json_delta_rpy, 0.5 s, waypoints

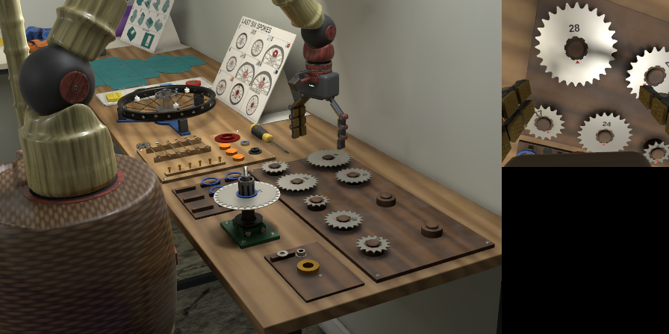R 648 277 888, -2 -1 -100, 41 -91 0, 127. Camera -1 -1190 1487, 28 88 -38, 94 -32 -6

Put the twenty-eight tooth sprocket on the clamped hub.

{"arm": {"position": {"x": 35.8, "y": 29.8, "z": -46.4}, "rotation": {"roll": 0.2, "pitch": -0.6, "yaw": 2.1}}}
